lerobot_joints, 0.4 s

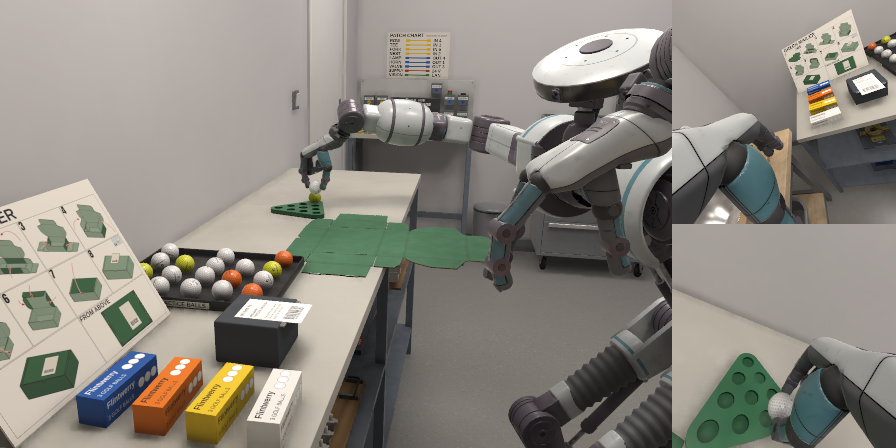R joints 123 99 -80 97 67 -69 43, 595 -798 88, 1 0 -100, 75 -66 0, 21, tips 22 30 153, 22 87 154, 9 56 78. L joints 34 80 47 121 87 -100 24, 518 521 277, 0 0 -100, -100 0 0, 119, tips 21 14 152, 30 -130 154, 6 -130 154. Torso joints 289. Base. Camera 862 1070 494, -17 -95 -28, -98 18 1
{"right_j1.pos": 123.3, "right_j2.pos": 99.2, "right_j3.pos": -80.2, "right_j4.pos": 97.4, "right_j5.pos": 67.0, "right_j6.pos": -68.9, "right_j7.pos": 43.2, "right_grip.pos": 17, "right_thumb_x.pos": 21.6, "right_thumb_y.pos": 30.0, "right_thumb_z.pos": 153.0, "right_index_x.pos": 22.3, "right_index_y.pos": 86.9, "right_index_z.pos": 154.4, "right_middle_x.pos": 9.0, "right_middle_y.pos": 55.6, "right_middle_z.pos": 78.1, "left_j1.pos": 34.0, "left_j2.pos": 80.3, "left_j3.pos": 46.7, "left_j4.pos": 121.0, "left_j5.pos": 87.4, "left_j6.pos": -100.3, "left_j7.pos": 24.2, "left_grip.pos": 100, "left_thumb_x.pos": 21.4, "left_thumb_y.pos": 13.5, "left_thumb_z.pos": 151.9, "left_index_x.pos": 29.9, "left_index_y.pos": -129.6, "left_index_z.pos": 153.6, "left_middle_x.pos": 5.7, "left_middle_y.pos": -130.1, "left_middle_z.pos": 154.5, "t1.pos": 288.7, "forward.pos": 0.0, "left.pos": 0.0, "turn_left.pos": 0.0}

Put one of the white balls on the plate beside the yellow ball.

{"right_j1.pos": 120.4, "right_j2.pos": 99.5, "right_j3.pos": -82.5, "right_j4.pos": 97.7, "right_j5.pos": 66.2, "right_j6.pos": -63.9, "right_j7.pos": 44.9, "right_grip.pos": 18, "right_thumb_x.pos": 21.5, "right_thumb_y.pos": 28.9, "right_thumb_z.pos": 153.0, "right_index_x.pos": 22.3, "right_index_y.pos": 87.9, "right_index_z.pos": 154.4, "right_middle_x.pos": 9.0, "right_middle_y.pos": 55.6, "right_middle_z.pos": 78.0, "left_j1.pos": 34.0, "left_j2.pos": 80.3, "left_j3.pos": 46.8, "left_j4.pos": 121.0, "left_j5.pos": 87.4, "left_j6.pos": -100.4, "left_j7.pos": 24.1, "left_grip.pos": 100, "left_thumb_x.pos": 21.4, "left_thumb_y.pos": 13.5, "left_thumb_z.pos": 151.9, "left_index_x.pos": 29.9, "left_index_y.pos": -129.6, "left_index_z.pos": 153.6, "left_middle_x.pos": 5.7, "left_middle_y.pos": -130.1, "left_middle_z.pos": 154.5, "t1.pos": 288.7, "forward.pos": -0.1, "left.pos": -0.1, "turn_left.pos": 0.0}
